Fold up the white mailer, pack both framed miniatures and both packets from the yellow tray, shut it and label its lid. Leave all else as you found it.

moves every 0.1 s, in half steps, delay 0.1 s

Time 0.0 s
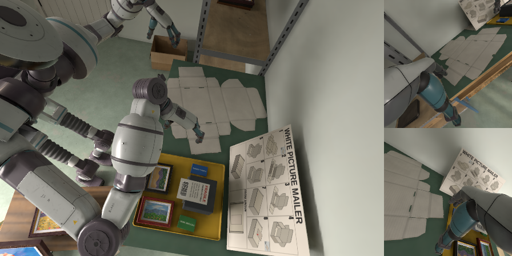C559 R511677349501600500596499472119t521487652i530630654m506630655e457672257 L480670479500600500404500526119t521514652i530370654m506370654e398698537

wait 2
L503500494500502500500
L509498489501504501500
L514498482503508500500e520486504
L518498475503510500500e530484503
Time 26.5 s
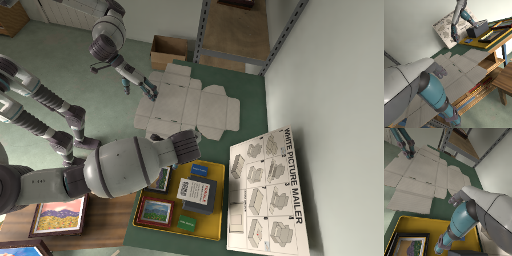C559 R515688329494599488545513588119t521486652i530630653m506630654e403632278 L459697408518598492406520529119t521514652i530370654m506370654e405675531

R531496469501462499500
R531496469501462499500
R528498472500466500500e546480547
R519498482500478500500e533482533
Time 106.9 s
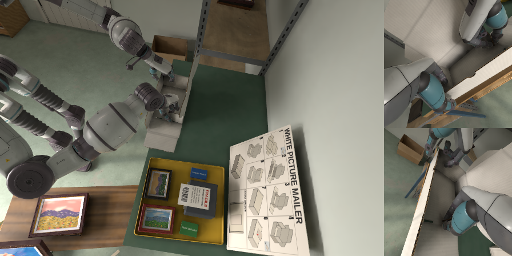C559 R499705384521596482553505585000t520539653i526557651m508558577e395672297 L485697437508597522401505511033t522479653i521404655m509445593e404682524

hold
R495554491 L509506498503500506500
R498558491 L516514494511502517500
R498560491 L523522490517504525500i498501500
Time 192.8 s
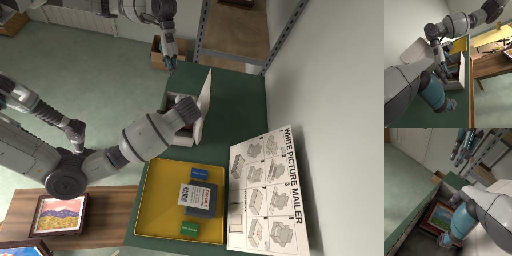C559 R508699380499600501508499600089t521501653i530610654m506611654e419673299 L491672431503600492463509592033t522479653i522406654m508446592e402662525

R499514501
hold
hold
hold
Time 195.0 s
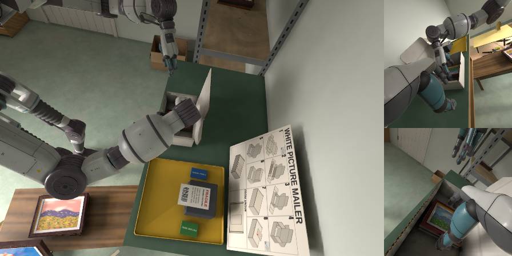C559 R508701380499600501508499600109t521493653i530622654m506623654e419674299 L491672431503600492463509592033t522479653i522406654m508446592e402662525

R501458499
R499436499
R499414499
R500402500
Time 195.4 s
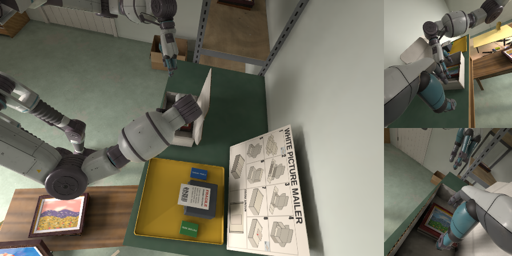C559 R508693380499600501508499600109t521493653i530622654m506623654e420672298 L491672431503600492463509592033t522479653i522406654m508446592e402662525

R500420500
R501458501
hold
hold
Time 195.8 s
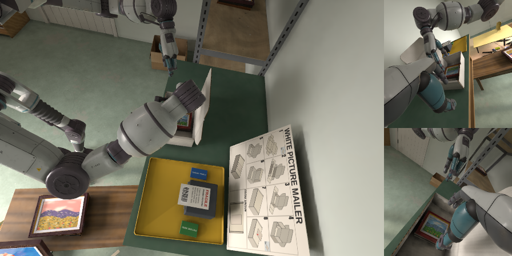C559 R508678380499600501508499600109t521493653i530622654m506623654e424666298 L491672431503600492463509592033t522479653i522406654m508446592e402662525

hold
R496500463499514499500t500505500i500496500m500496500
R490500427499530499500t500508500i500493500m500492500
R487502403500538500500t500511500i500490500m500489500
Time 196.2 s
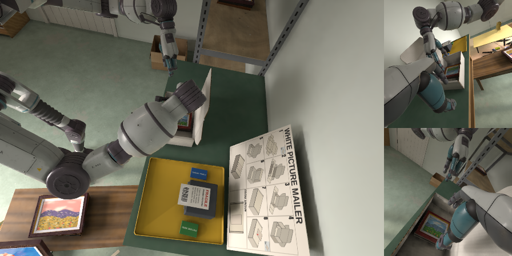C559 R508678378499600500511500599107t521494653i530621655m506622654e424666296 L491672431503600492463509592033t522479653i522406654m508446592e402662525

R487502403501538501500t500506500i500495500m500494500
R489502407500538500500t500506500i500495500m500495500
R491502410500538500500m500499500
R490502412499536501500t501516500i500490500m500495500
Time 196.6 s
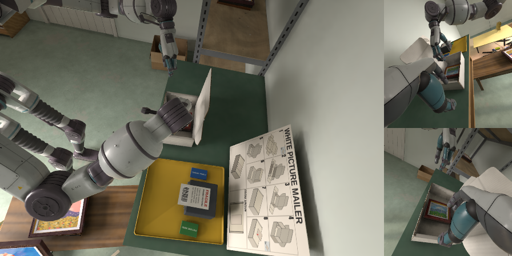C559 R506678358500600501538499593088t521504653i530612655m506612654e413670282 L491672430503600492463509592033t522479653i522406654m508446592e402662525

R490500409499536501500t500502500i500498500m500497500
R489500407499538501500t500508500i500494500m500496500
R490502409500538500500t500494500i500502500m500500501
R494502411500538500500i500502500
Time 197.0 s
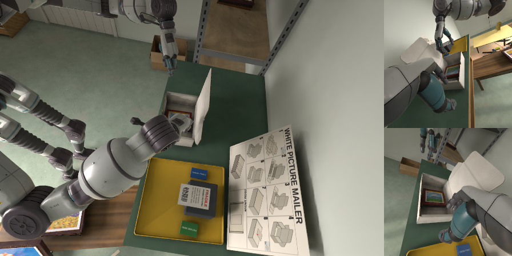C559 R503678337499600501564500577073t521513653i530605655m506608654e399673267 L491672431503600492463509592033t522479653i522406654m508446592e402662525

R500502411500538500500m500501500
R505500411499536501500
R511502411499536501500t500499500
R521500413497538500500
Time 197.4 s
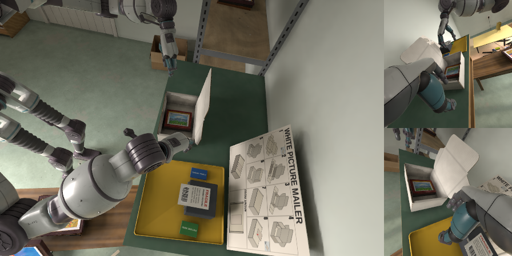C559 R503678321499600501580500560080t522508653i530608655m506608655e393673261 L491672431503600492463509592033t522479653i522406654m508446592e402662525

R526502413497538500500
R531502415497538500500
R532502414499538499500
R533502415499538499500
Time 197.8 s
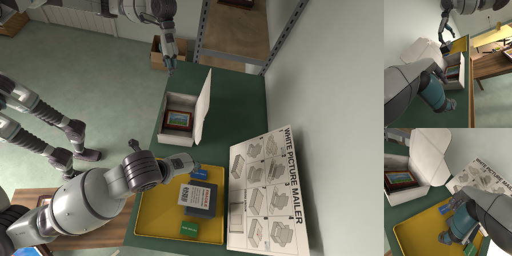C559 R508678304499600501593500537080t521508653i530608655m506608654e389671257 L491672431503600492463509592033t522479653i522406654m508446592e402662525

R533502415499536501500
R535502417499536501500
R535502417497538500500
R535502417497538500500
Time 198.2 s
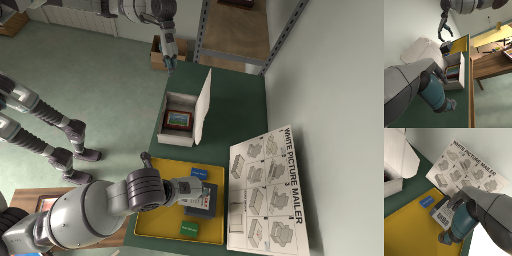C559 R514678286499600501599501512080t521508653i530608655m506609654e389669255 L491672431503600492463509592033t522479653i522406654m508446592e402662525

R535504417497536500500
R532518422499534499500
R527538435499530499500
R517562460497520500500
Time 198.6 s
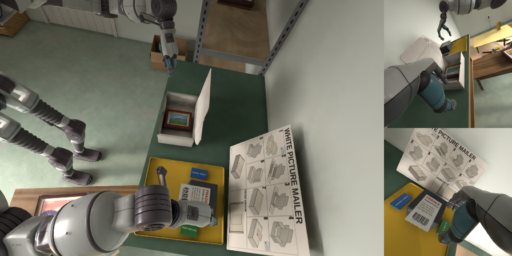C559 R521680269499600501599501486080t521508653i530608655m506609654e391667255 L491672431503600492463509592033t522479653i522406654m508446592e402662525

R508576485
R501558501
hold
hold
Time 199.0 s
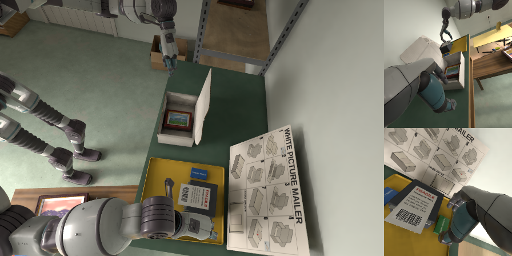C559 R523692263499600501597502477080t521508653i530608655m506609654e390671257 L491673431503600492463509592033t522479653i522406654m508446592e402662525

R499502501
hold
hold
R499520496500498497500
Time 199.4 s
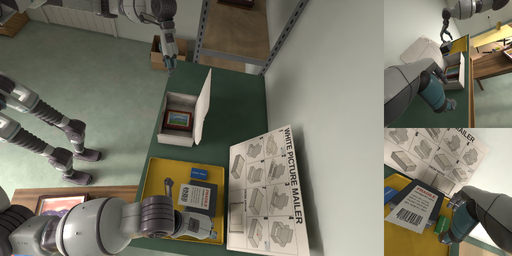C559 R523692263499600500597501477080t521508653i530608655m506609654e389671257 L491672431503600492463509592033t522479653i522406654m508446592e402662525

R496540493
R496548493500498500500
R499534496500498500500
R500528500
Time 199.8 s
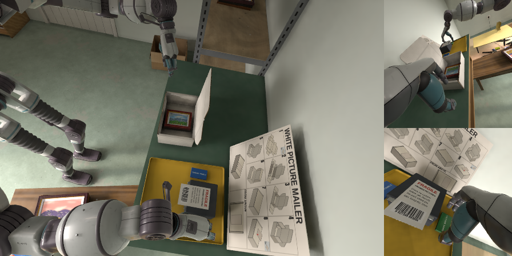C559 R522699262500600500598500478080t521508653i530608655m506609654e387673257 L491672431503600492463509592033t522479653i522406654m508446592e402662525

R500526500
R500522500
R500520500
hold
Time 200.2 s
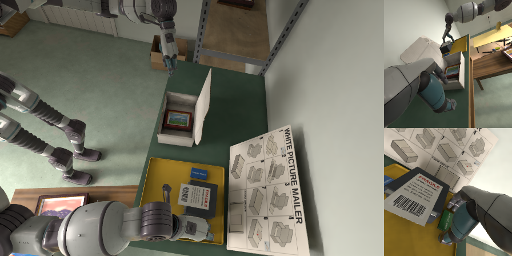C559 R522704262500600500598500479080t521508653i530608655m506609654e386675258 L491672431503600492463509592033t522479653i522406654m508446592e402662525

R499512501
hold
R500510500m500500501
hold
R500508500
R500506500
hold
Rm500501501
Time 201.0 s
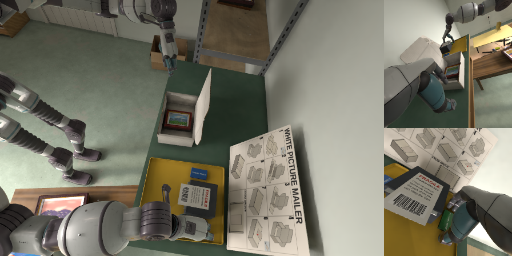C559 R523704262501600500598499479080t521508653i530608655m506608654e386675258 L491672431503600492463509592033t522479653i522406654m508446592e402662525

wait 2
Rt500504500i500496500m500497500
Rt500505500i500495500m500495500
Rt500505500i500495500
Rt500505500i500495500m500495500
Rt500505500i500495500m500495500
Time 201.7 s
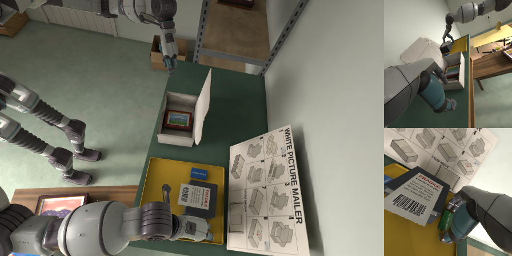C559 R523704262501600500598499479072t522512653i530603655m506605654e386675258 L491672431503600492463509592033t522479653i522406654m508446592e402662525

Ri500495500m500495500
Rt500504500i500495500m500495500
Rt500504500i500495500m500495500
Rt500504500i500495500m500495500
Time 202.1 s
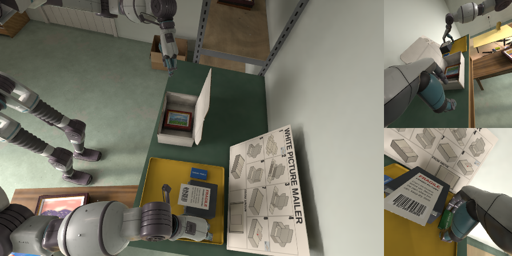C559 R523704262501600500598499479064t522515653i530599655m506599654e386675258 L491672431503600492463509592033t522479653i522406654m508446592e402662525

Rt500499500i500495500m500501500
Rt500501500i500499500m500501500
Rt500506500i500497500m500499500
Rt500511499i500494499m500496500
Rt501514499i500492499m500495500
Ri500492499
Rt501514498i500491499m500494499
hold
R500498500
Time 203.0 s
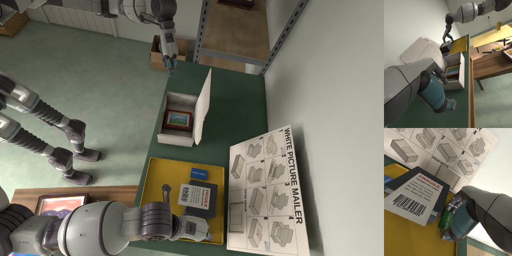C559 R523704262501600500598499479059t522518653i530597654m506598654e386675258 L491672431503600492463509592033t522479653i522406654m508446592e402662525

R500484500
R500462500500500500500
R500444500t500508500i500493500m500495500
R500422500t500505500i500495500m500495500e515470484
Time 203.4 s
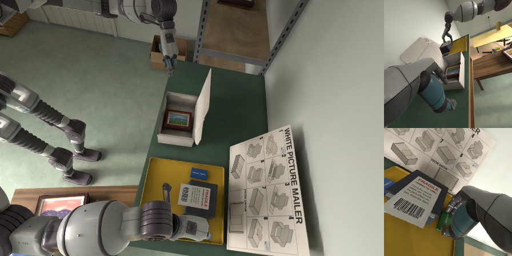C559 R523699262501600500598499479041t523530651i530589654m506592653e387674257 L491672431503600492463509592033t522479653i522406654m508446592e402662525

R500408503500498500500t499495502i500502501m500501501
R498432504t499498501i500500501m500499501
R500472503t499501501i500497501m500496501
Ri500495500m500495500
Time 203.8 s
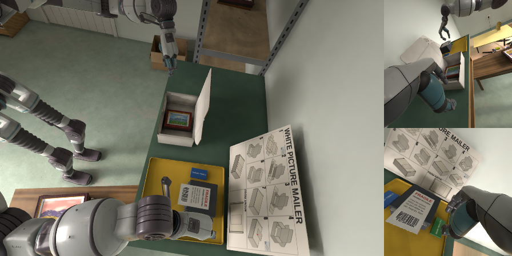C559 R522684263501600500598499480041t522528653i530588655m506590654e390668255 L491672431503600492463509592033t522479653i522406654m508446592e402662525

Rt500504500i500494500m500495500
Rt500504500i500494500m500495500
Rt500504500i500494500m500495500
Rt500504500i500494500m500495500
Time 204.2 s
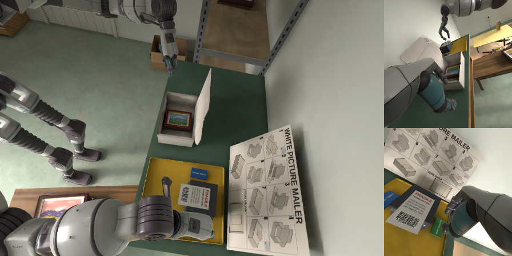C559 R523685263501600500598499480028t522534653i530580655m506583655e390668255 L491672431503600492463509592033t522479653i522406654m508446592e402662525

R500500500t500504500i500494500m500495500
Rt500504500i500494500m500495500
Rt500504500i500494500m500495500
Rt500504500i500494500m500495500
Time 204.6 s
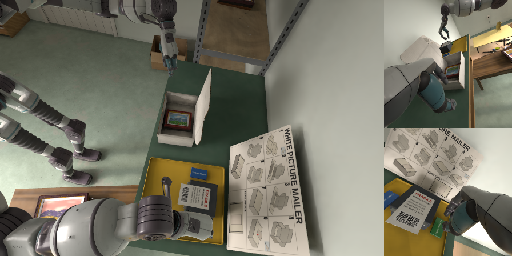C559 R523685263501600500598499480016t522538653i530573655m506577655e390668255 L491672431503600492463509592033t522479653i522406654m508446592e402662525

Rt500504500i500493500m500495500
Rt499504500i500494500m500495500
Rt499505500i500496499m500495500
Rt500505500m500494500
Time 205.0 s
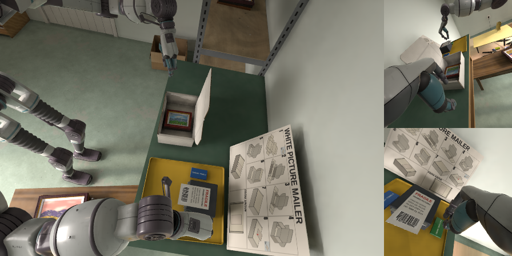C559 R523685263501600500598499480005t521543653i530566655m506571655e390668255 L491672431503600492463509592033t522479653i522406654m508446592e402662525

R500508500t500499500i500509500m500503500
R500526500t500493500i500513501m500509500
R499540501500502500500t500490500i500514500m500513500
R499546501t500489500i500512500m500512500
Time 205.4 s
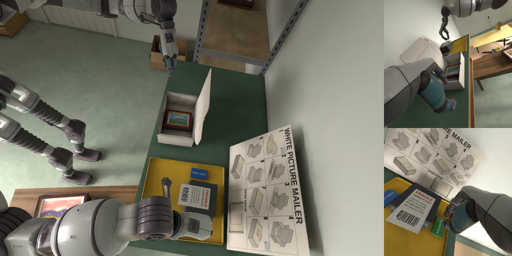C559 R522688263501600500598499480012t521542653i530574655m506574655e389669255 L491672431503600492463509592033t522479653i522406654m508446592e402662525

R500546500500502500500t500489500i500511500m500511500
R500548500t500488500i500511500m500511500
R500538500t500488500i500511500m500511500
Rt500488500i500511500m500511500
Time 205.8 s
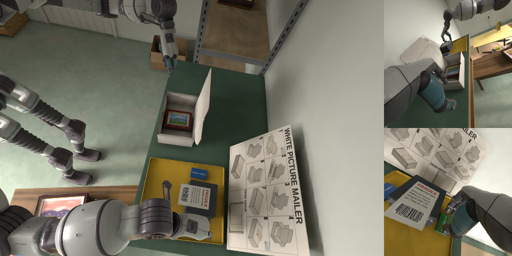C559 R523697263500600500598500479040t521528653i530588655m506589655e388673256 L491672431503600492463509592033t522479653i522406654m508446592e402662525

Rt500489500i500511500m500511500
R500500500t500489500i500511500m500511500
Rt500489500i500511500m500511500
Rm500507500
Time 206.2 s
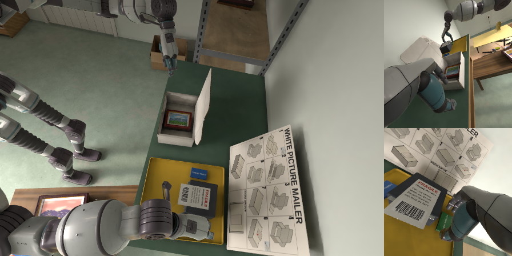C559 R522699263501600500598499479069t521514653i530602655m506603655e387673257 L491672431503600492463509592033t522479653i522406654m508446592e402662525

hold
hold
hold
R500508500
R500516500
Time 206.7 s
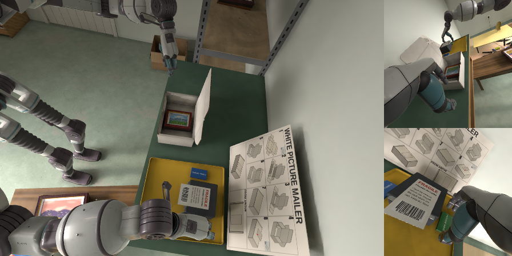C559 R522699263501600500598499479079t521508653i530608655m506608655e387674257 L491672431503600492463509592033t522479653i522406654m508446592e402662525

R500524500
R500522500499500499500
R500522500
R500520500
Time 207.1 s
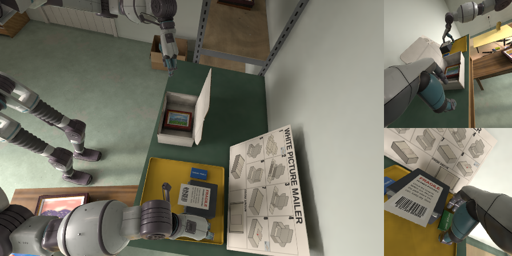C559 R522703263501600499598499479079t521508653i530608655m506608655e386675257 L491672431503600492463509592033t522479653i522406654m508446592e402662525

hold
R497508500500500500500
hold
hold
